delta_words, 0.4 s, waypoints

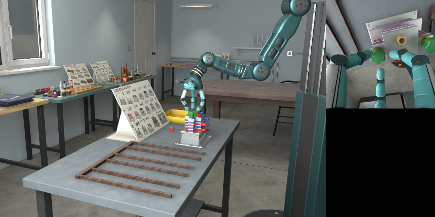R 149 328 1479, 0 100 0, 91 0 41, 43, tips 0 -30 152, 26 15 152, -26 15 153. Base. Camera 1316, 0 22 98, 100 -1 0

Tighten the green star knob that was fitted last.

R right 35 up 5 away 84 ccw 32 close 1i500500500m500500500 B500500500
